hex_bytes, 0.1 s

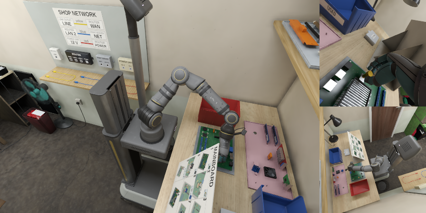R 291 767 414, 0 100 0, -39 0 -92, 19, tips 12 23 105, 21 54 106, 5 55 105. Base. Camera 839, -2 69 72, 100 3 0

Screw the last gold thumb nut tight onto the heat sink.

80080080080B7FD57BC11800800800800800800800800800800800800
